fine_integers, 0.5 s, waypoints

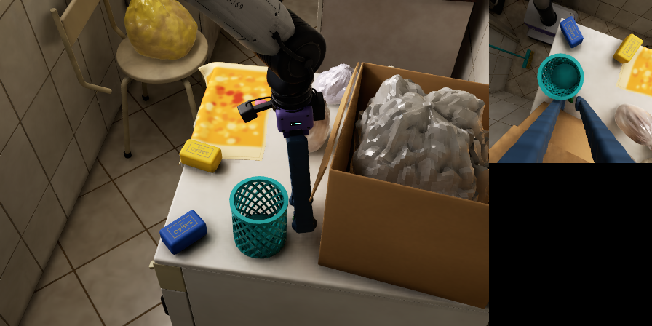R 511 -635 44, 2 -9 -100, 97 22 0, 35. Camera -152 -675 966, 63 15 -76, 18 -98 -4
51109,-63498,4355,19114,23991,-899,3473

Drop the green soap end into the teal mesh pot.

51154,-63762,2232,19112,23993,-907,3173
